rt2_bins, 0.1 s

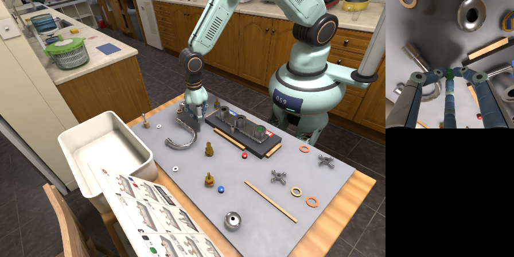R 492 -161 918, 1 0 -100, -54 84 0, 14, tips 0 -14 147, 13 7 147, -14 8 147. Base. Camera 896 406 1472, -41 -63 -66, -77 62 -12

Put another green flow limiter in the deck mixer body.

0 122 132 136 128 128 104 255 128 128 128 128 128 128 128 128 128 128 128 128
